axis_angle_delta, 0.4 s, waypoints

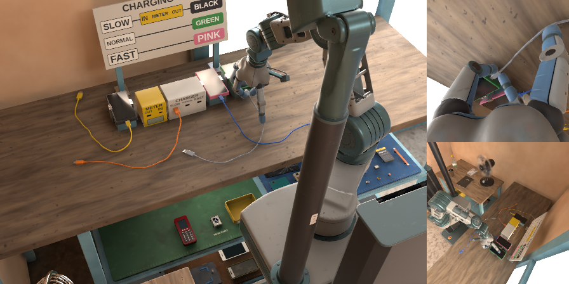R 571 -34 51, 22 0 -97, 3 100 0, 8, tips 0 -14 158, 110 0 149, 0 14 158, -110 0 149. Base. Camera -489 534 1123, 62 -26 -74, -38 -92 0

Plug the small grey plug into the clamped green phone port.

position: 0.2 0.0 -0.2; rotation: 0.12 -0.97 -0.21 0.1; gripper: 0.0; thumb: 0.0 0.3 -0.1; index: 0.1 0.0 0.0; middle: 0.0 -0.6 -0.3; ring: 0.0 0.0 0.0
base: 0.0 0.0 0.0
